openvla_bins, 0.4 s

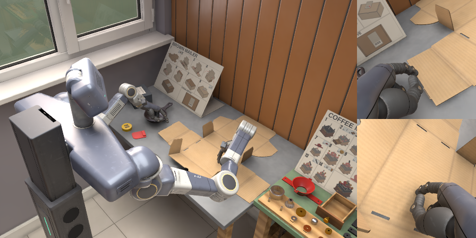R 234 211 1605, 15 91 39, -53 -26 81, 0, tips 33 78 94, 29 111 121, 5 40 64, -10 38 59, -22 38 55. L -118 27 1797, 9 91 40, -83 29 -47, 0, tips 33 -78 94, 30 -110 121, 6 -41 64, -10 -38 59, -22 -38 55. Base. Camera 1175, 1 -79 -61

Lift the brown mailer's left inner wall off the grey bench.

128 128 128 128 128 128 0 128 128 128 128 128 128 128 128 128 128 128 128 128 128 128 126 133 135 131 126 131 0 128 128 128 128 128 128 128 128 128 128 128 128 128 128 128 128 128 128
